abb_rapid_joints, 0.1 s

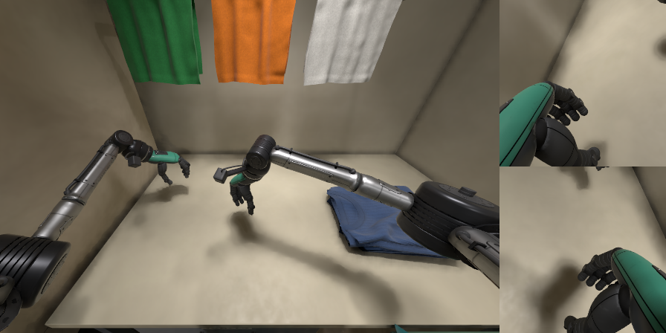R joints 79 25 -76 95 64 -78 31, 488 17 961, -20 -15 -97, 78 58 -25, 52, tips 15 13 124, 21 80 126, 4 80 125, -13 81 122, -28 83 109. L joints 57 32 -22 59 73 -79 -53, 635 278 957, 6 -8 -99, -58 81 -11, 47, tips 14 -16 124, 21 -78 125, 4 -78 125, -13 -78 122, -27 -81 110. Torso joints 287. Base. Head 0 30. Camera 127 0 1360, 82 0 -57, 0 -100 0
T_ROB_R: MoveAbsJ [78.7,24.6,-76.3,94.5,64.4,-78.3,31.0], vmax, fine, tool0;
T_ROB_R: g_MoveTo 51.6;
T_ROB_R: Set_thumb [14.9,13.3,124.4];
T_ROB_R: Set_index [20.9,79.9,125.9];
T_ROB_R: Set_middle [4.1,80.0,125.1];
T_ROB_R: Set_ring [-12.7,81.2,121.7];
T_ROB_R: Set_little [-27.6,82.7,109.2];
T_ROB_L: MoveAbsJ [57.4,32.3,-22.1,58.8,72.8,-78.8,-53.2], vmax, fine, tool0;
T_ROB_L: g_MoveTo 46.8;
T_ROB_L: Set_thumb [14.5,-16.2,124.3];
T_ROB_L: Set_index [20.8,-78.0,125.5];
T_ROB_L: Set_middle [3.7,-77.9,125.1];
T_ROB_L: Set_ring [-12.8,-77.9,121.6];
T_ROB_L: Set_little [-27.4,-80.5,109.5];
Set_torso [287.4];
Set_base [0.0,0.0,0.0];
Set_head [-0.1,29.9];

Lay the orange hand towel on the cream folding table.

T_ROB_R: MoveAbsJ [78.7,25.1,-76.3,94.8,64.5,-77.8,29.8], vmax, fine, tool0;
T_ROB_R: g_MoveTo 51.1;
T_ROB_R: Set_index [21.0,79.8,125.9];
T_ROB_R: Set_ring [-12.7,81.1,121.7];
T_ROB_R: Set_little [-27.5,82.3,109.2];
T_ROB_L: MoveAbsJ [57.0,32.4,-22.1,59.6,72.9,-78.9,-53.6], vmax, fine, tool0;
T_ROB_L: Set_thumb [14.6,-16.3,124.3];
T_ROB_L: Set_index [20.8,-78.3,125.2];
T_ROB_L: Set_middle [3.6,-78.2,125.1];
T_ROB_L: Set_ring [-12.7,-78.0,121.6];
T_ROB_L: Set_little [-27.3,-80.7,109.5];
Set_base [0.1,0.1,0.0];
